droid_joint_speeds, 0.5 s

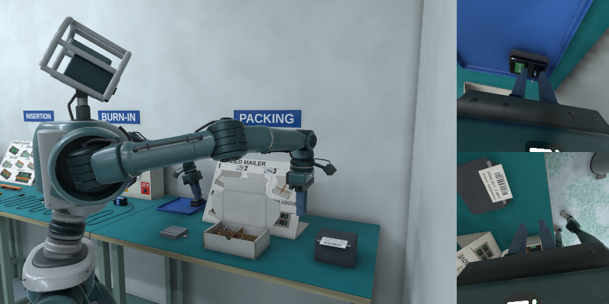R joints 103 25 -112 54 -71 84 -106, 612 -230 190, 0 0 -100, -75 -66 0, 24. L joints 84 65 -105 54 -61 63 111, 518 535 51, 22 -24 -95, 75 66 1, 22. Torso joints 435. Base. Camera 67 -1016 493, 37 92 -14, 93 -37 -1

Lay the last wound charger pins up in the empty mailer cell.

[0.00, 0.00, 0.00, 0.00, 0.00, 0.00, 0.00, 0.78, -0.01, 0.00, 0.00, -0.01, 0.00, 0.00, -0.01, 0.98, 0.000, 0.000, 0.000, 0.000]
